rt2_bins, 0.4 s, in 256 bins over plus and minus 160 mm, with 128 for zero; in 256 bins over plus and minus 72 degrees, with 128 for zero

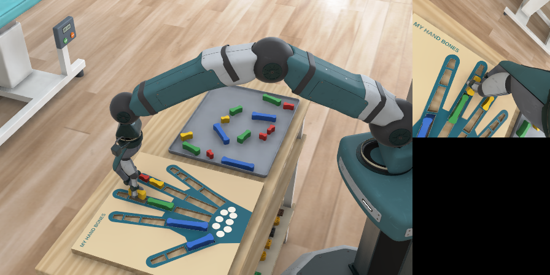R 650 -150 44, -41 43 -80, 56 -58 -60, 0, tips 45 47 119, 20 46 120, 5 41 64. Base. Camera 727 819 1001, -19 -75 -64, -97 25 0

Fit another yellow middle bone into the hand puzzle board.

0 128 127 124 128 128 128 255 128 128 128 128 128 128 128 128 128 128 128 128
